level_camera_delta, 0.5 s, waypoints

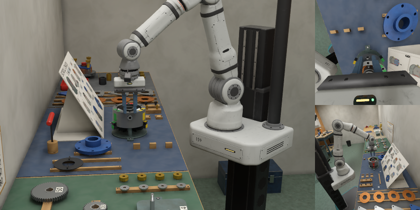R -98 492 1541, 1 100 1, -100 1 -9, 26. Base. Camera 611, 0 29 96, 100 -1 0

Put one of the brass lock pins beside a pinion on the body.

R503474614500499500500 B500500500
